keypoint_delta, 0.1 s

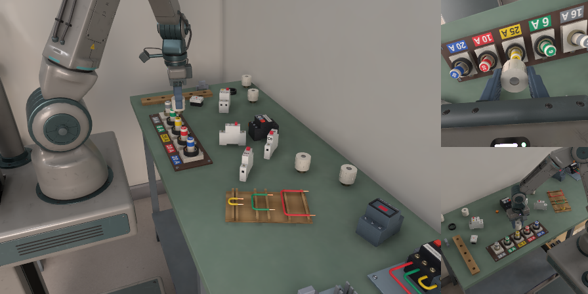R -131 452 1009, 0 100 0, -19 0 98, 38. Base. Camera 1378, 0 52 85, 100 0 0

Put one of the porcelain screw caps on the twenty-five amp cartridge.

R495512499502500512496500490 B500500500
